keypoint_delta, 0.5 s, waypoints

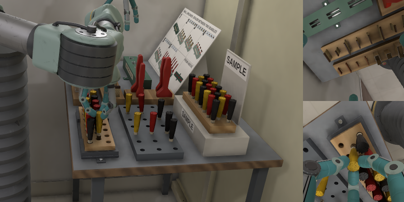R -93 443 911, 0 100 0, -69 0 73, 14, tips 0 -15 145, 13 8 145, -12 7 145. L -82 309 1416, 0 100 0, 32 0 -95, 142, tips 0 82 147, 71 -41 147, -71 -41 147. Base. Camera 557, 4 40 92, 100 -10 0

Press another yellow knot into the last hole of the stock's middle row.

R499521500491501510510501490t500521488i475483481m524487483 L499500500 B500500500
